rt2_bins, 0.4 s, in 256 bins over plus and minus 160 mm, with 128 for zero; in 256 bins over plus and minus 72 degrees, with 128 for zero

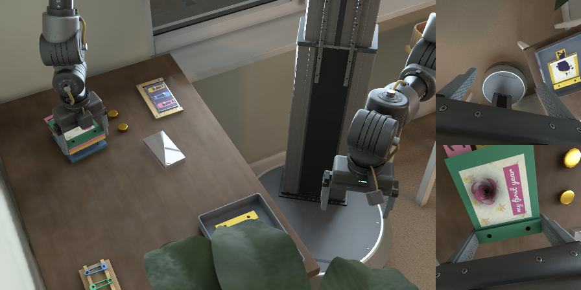R 306 -590 47, 0 1 -100, -73 68 0, 100. L 509 64 179, 0 0 -100, 0 -100 0, 110. Base. Camera 1330 -50 1181, -68 -13 -72, -19 98 -1

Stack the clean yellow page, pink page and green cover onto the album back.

0 128 128 121 128 128 128 42 128 128 128 128 128 128 0 128 128 128
